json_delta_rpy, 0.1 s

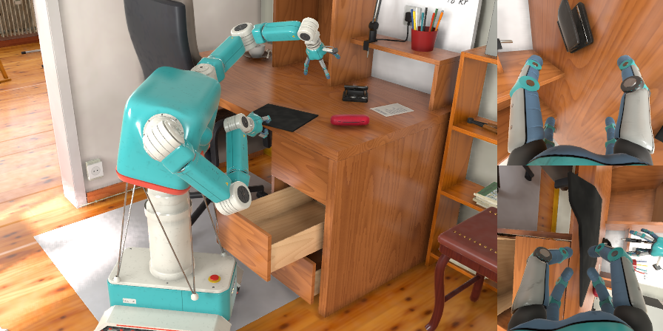R 316 254 749, 33 88 -33, 76 -4 64, 35, tips 0 -24 123, 25 0 123, 0 25 123, -25 0 123. L 529 556 908, 28 55 -78, 38 -81 -44, 126, tips 0 73 123, 73 0 123, 0 -73 123, -73 0 123. Camera 524 -1731 1548, -12 89 -44, 99 13 0

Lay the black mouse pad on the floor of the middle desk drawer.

{"right": {"position": {"x": 0.7, "y": 1.5, "z": 0.3}, "grip": 0.19, "thumb": {"thumb_x": 0.0, "thumb_y": 4.7, "thumb_z": -2.0}, "index": {"index_x": -8.3, "index_y": 0.0, "index_z": -3.0}, "middle": {"middle_x": 0.0, "middle_y": -8.3, "middle_z": -3.0}, "ring": {"ring_x": 8.3, "ring_y": 0.0, "ring_z": -3.0}}}
